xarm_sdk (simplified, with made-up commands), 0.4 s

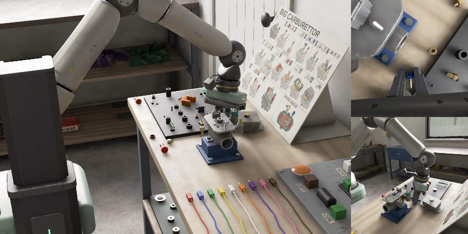R 134 -514 866, -16 20 -97, 78 63 0, 15. Camera -1285 -23 1649, 87 -22 -44, -26 -96 -3
arm.set_servo_cartesian([133.9, -513.5, 865.6, -179.9, -15.1, 128.8])
arm.set_gripper_position(118)

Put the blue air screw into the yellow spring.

arm.set_servo_cartesian([133.9, -513.5, 871.7, -179.9, -15.1, 128.8])
arm.set_gripper_position(74)
